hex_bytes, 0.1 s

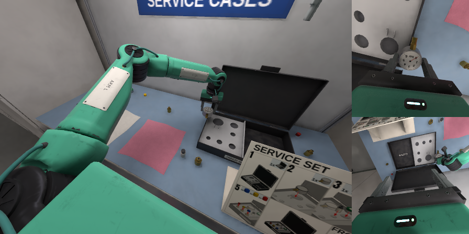R 381 14 354, 0 100 0, -90 0 43, 110. L 193 451 539, 0 100 1, -95 0 32, 62. Base. Head 26 43. Camera 569, 0 69 73, 100 0 0

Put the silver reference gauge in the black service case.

8008008008008008000007FD71A8137FD8048677DA800800800800800
